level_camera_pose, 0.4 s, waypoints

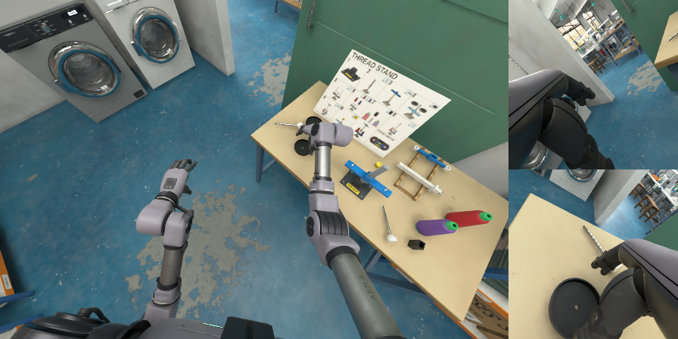R 241 688 435, 0 100 0, -37 0 93, 96, tips 15 -12 123, 26 106 124, 5 107 125, -11 40 66, -27 38 59. L -248 619 233, 1 90 43, -10 43 -90, 96, tips 15 12 123, 26 -105 124, 5 -106 125, -16 -106 122, -40 -102 103. Base. Head 9 67. Camera 739, 0 92 40, 100 0 0
R560672359500600500463500593096t500500500i500500500m500500500r500500500l500500500 L438655308501590543490543410096t500500500i500500500m500500500r500500500l500500500 B500500500 E500500

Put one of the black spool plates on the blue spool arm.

R561681359500600499463500593096
